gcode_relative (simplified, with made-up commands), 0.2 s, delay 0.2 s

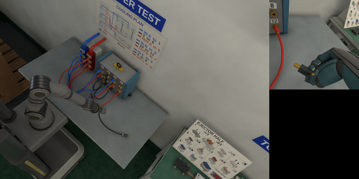R 357 -212 125, 14 33 -93, 48 -85 -23, 10, tips 12 28 105, 19 51 105, 3 49 106. Base. Camera -92 -570 1392, 50 19 -84, 61 -77 19

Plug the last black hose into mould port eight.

G91 G1 X48.4 Y5.3 Z-1.4 A2.5 B0.4 C-10.4 S0.0
M100 (thumb) 0.0 3.9 -2.0
M100 (index) -0.2 -2.1 -0.9
M100 (middle) 0.2 -1.5 -0.5
